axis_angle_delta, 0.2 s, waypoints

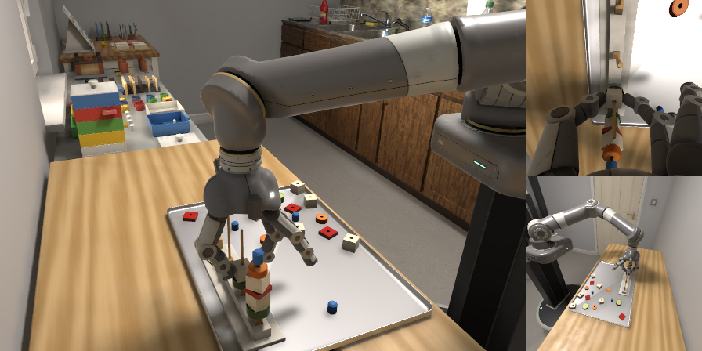R 651 164 92, 0 0 -100, -99 -14 0, 26, tips 0 -26 176, 30 113 166, 0 24 178, -30 108 169. Base. Camera 754 709 519, -22 -87 -44, -97 24 1

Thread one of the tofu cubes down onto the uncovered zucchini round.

position: 0.0 -0.1 0.0; gripper: 3.1; thumb: 0.0 -0.2 0.0; index: 0.0 0.2 -0.1; middle: 0.0 0.2 0.0; ring: 0.0 0.3 -0.2
